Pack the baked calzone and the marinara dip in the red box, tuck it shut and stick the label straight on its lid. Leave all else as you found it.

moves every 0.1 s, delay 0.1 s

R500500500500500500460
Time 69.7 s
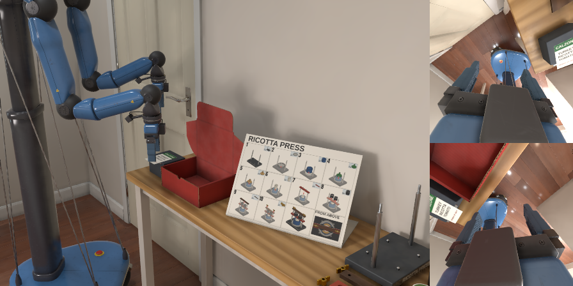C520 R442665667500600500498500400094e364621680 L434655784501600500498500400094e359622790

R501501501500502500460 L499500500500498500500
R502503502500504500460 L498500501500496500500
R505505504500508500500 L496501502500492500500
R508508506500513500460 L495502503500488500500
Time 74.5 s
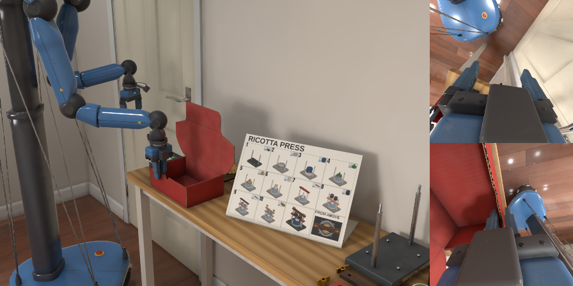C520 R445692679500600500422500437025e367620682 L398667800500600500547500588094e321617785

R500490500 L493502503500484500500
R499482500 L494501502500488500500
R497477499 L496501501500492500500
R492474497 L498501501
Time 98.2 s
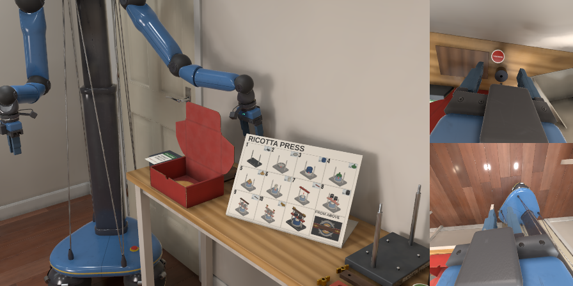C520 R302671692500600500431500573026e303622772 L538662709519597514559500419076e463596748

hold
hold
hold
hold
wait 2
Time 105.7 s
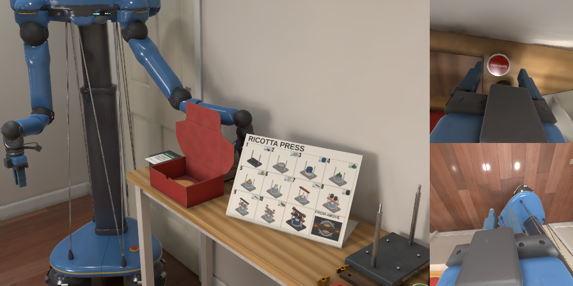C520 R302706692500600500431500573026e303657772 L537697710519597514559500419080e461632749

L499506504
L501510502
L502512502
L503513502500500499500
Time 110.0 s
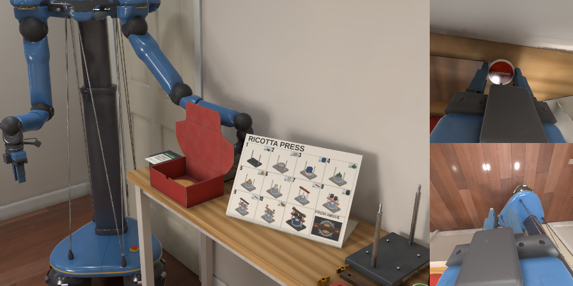C520 R302700692500600500431500573026e303652772 L538699711520597514559500419056e462627749

R500474500e500479499 L500474501e499480500
R500478500e500479499 L500478501e501479500
R500481500e500479500 L500480500e501478499
R500480500e500479500 L500479500e501478499
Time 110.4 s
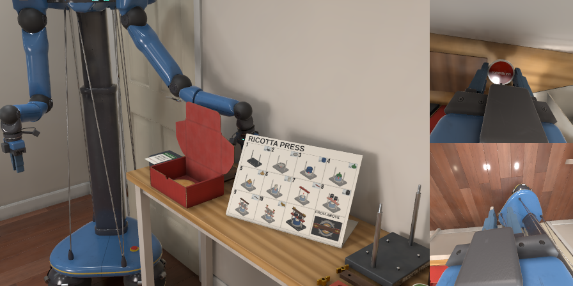C520 R302689692500600500431500573026e303643772 L537688711520597514559500419056e462618749

R500479500e500479500 L500478500e500479500
R500479500e500480500 L500479500e500479500
R499479500e500480500 L499479500e500479500
R499480500e500479500 L500480500e500479500
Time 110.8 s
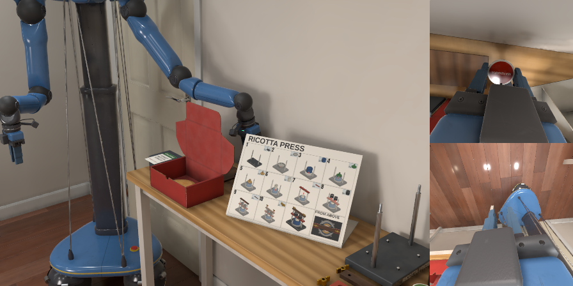C520 R302680692500600500431500573026e303633772 L537679711520597514559500419056e462609749

R500484500e500479501 L500484500e501478499
R500490500e500484501 L500490501e502482499
hold
hold
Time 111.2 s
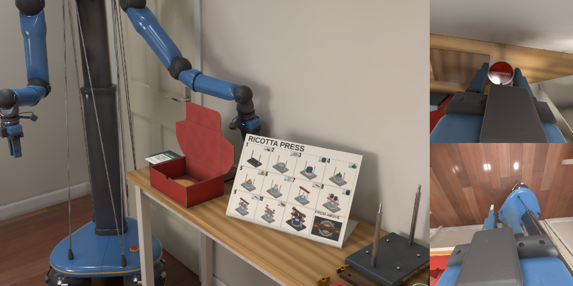C520 R302674692500600500431500573026e303624772 L537673711520597514559500419056e463599749

hold
R500499500
hold
R501500501500499500524 L498498501
R504499503500496500500 L494495504500502500500
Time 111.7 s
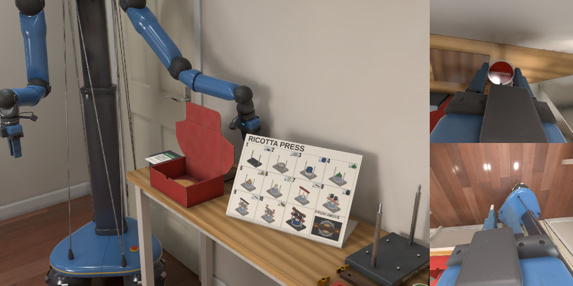C520 R302674692500600500431500573026e303625772 L537673711520597514559500419056e462599749

R507499505499493500500 L489491509500505500500
R511499507498489499500 L481485516500507499500
R515499510498484499500 L474479523500510498500
R517498511498482499500 L469475528500512498500
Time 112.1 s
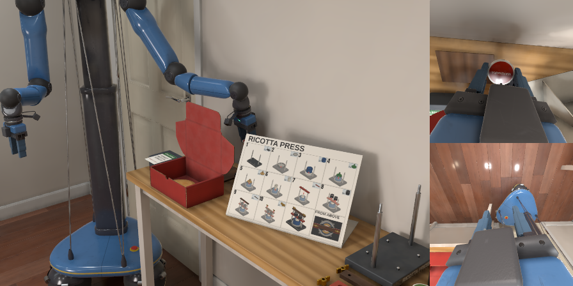C520 R305674694501600499424501565050e303625774 L532669715521597513553499415056e455607754

R517498511499482499500 L468474530500512499500
R517498511499482498500 L467474531500513499500
R518499511498482498500 L466474529500513498500
R519499510498482499500 L464474527501512497500
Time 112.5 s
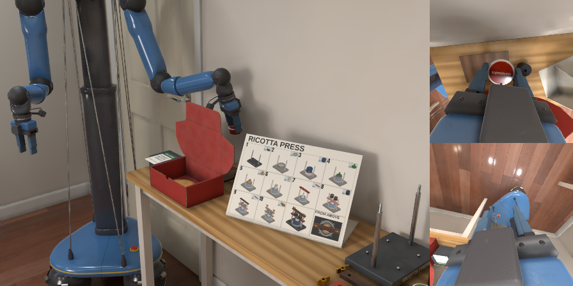C520 R313674699503600497409504541050e303625780 L518658728526596507536497407056e438619767

R518499511499482499500 L461474523501512497500
R517499511498482498500 L458475518501512497500
R517499511498482498500 L456477513502512496500
R518498511498482499500 L454479507502511495500
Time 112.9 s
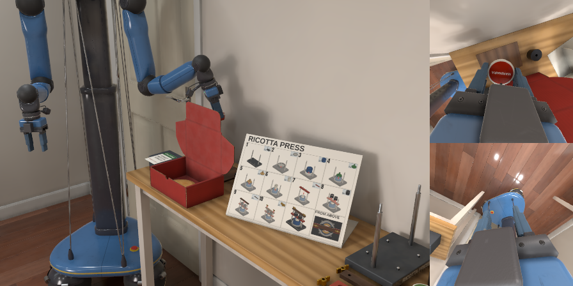C520 R321673704506600495401507514050e302625785 L501646737532595502518496402056e422624778

R518498511498483499500 L452482502501511495500
R518499511499482499500 L450486497501511496500
R518499511499482498500 L450490491501511497500
R518498511498482498500 L450495486501512498500
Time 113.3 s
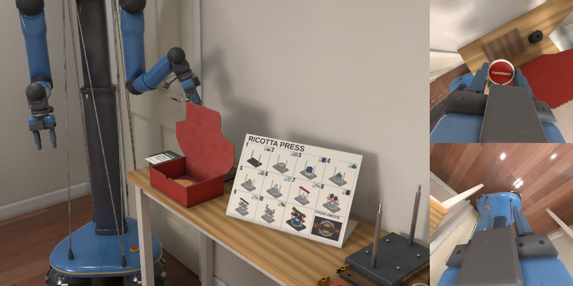C520 R329673709509599495401508486050e301625788 L479638739540592498501498400056e408625789

R518498511498482499500 L451500481500512499500
R518499512498482499500 L452506476499511500500
R518499511498482498500 L454511473499511502500
R518498511499482498500 L457515470500512504500
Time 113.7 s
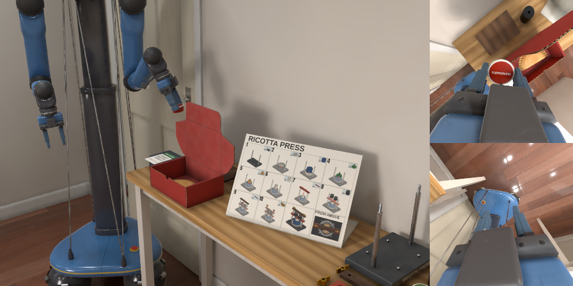C520 R337672715512599494411509456050e298624791 L455638729541591491482499402056e406624799

R517498511499482499500 L459519467501512505500
R516499511498483499500 L461522465502511505500
R514499509498486499500 L463524464502510506500
R511499507499490499500 L464524464503510506500
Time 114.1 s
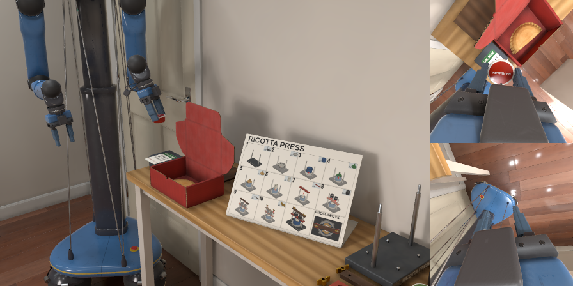C520 R344672719515599496424509436050e297624791 L440646717535593487467499406056e410624796

R507499504500493499500 L465524465503510506500
L467524466503510506500
L471521470502508505500
L479515478501506503500
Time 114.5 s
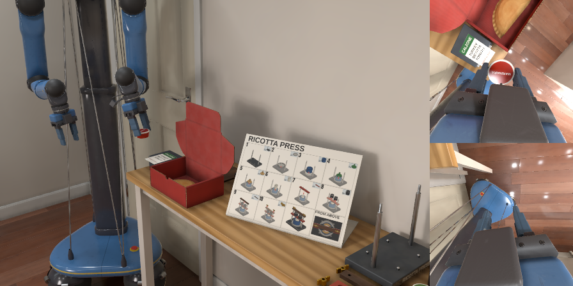C520 R347671721516599497432509427050e296624791 L425656701525596487453501412056e411625785

L487509486501504502500
R500500501 L494504494
hold
hold
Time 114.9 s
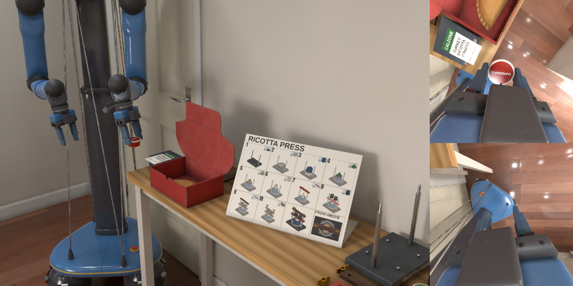C520 R347671721517599497432509428050e296624791 L419661695521597488448501415056e411625779

hold
hold
B502497504
B504493510
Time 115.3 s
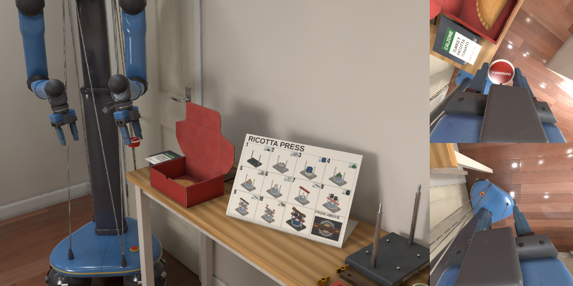C520 R347671721516599497432509428050e296624791 L419661695521597488448500415056e411625779

B506490515
L498500499500500500500 B508486521
B511482526
B513479532
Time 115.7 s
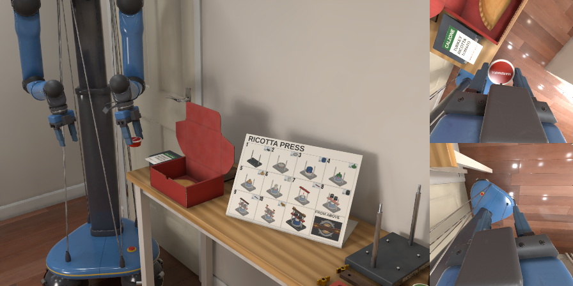C520 R347671718517599497436509424050e293624785 L420661695521597489453500412056e408625779

B515476537
B518473542
B520470547
B522467551
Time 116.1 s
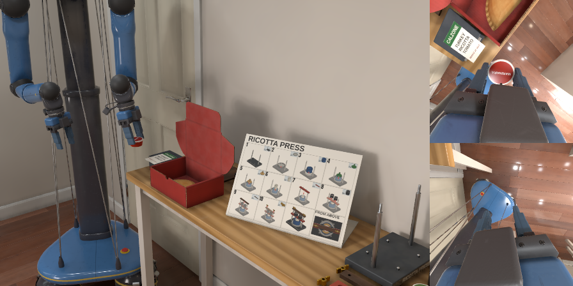C520 R347671708517599500447509416050e283624766 L422661696523597492466500406056e398625776

B524463556
B526461560
B527459564
B529457567
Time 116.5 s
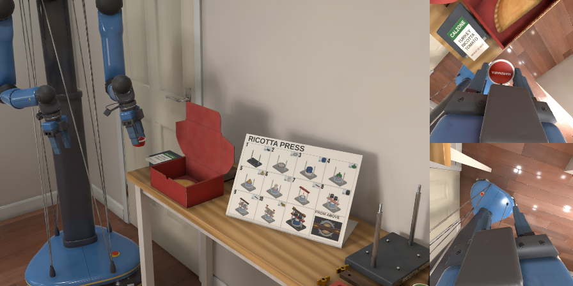C520 R348671696517599503461509408050e276624747 L424661696524597496481500402056e389625773

L501500500 B531455571
B532453574
B533452576
B534450578
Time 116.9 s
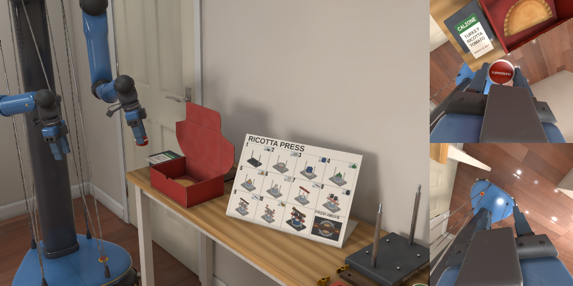C520 R352671681516599506482509402050e272624716 L427661698524597501503500400056e376625765

B535449580
B536448582
B537448583
B537447583
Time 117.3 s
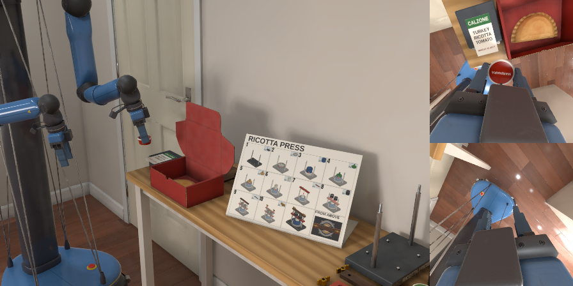C520 R362671666514599510507509401050e275624680 L430661701523597507528500404056e364625753

B537447584
B537447584
B537447584
B536447583
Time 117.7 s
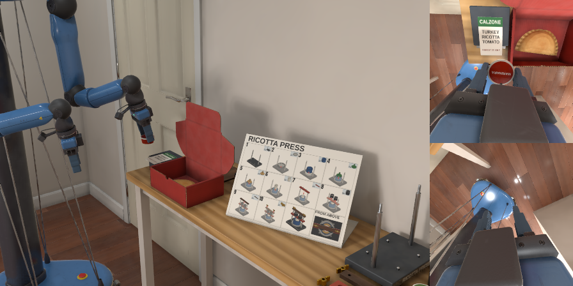C520 R375671653511599513532509406050e288624644 L432661704521597513552500414056e354625738

L501500500 B535449581
B535449580
B535450579
B533452576
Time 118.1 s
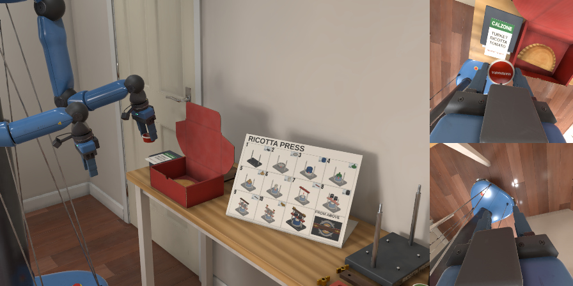C520 R391671644507599515555509417050e308624613 L433661708517597518571500430056e349625721

B532454573
B531455570
B529457567
B527459564
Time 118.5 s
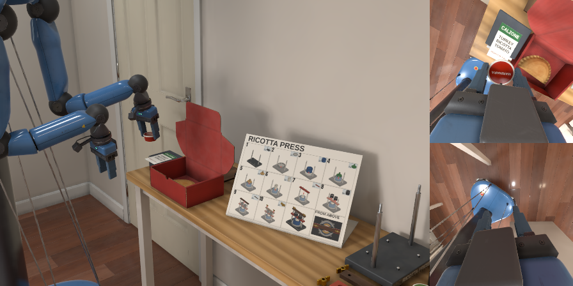C520 R407671640503599517572509431050e334624591 L433661711512597521585500448056e349625705

B525462559
B523465555
B521467551
B519470546
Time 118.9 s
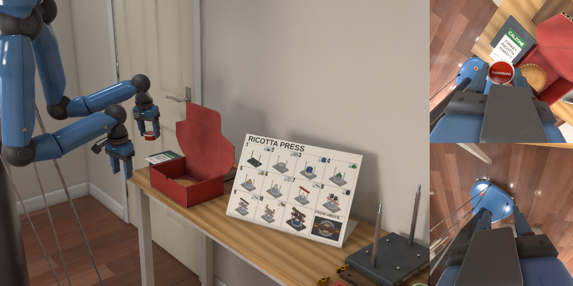C520 R419671639500599517583509445050e357624578 L433661714508597523593500464056e351625693

B517473541
B515477536
B513479531
B510483526
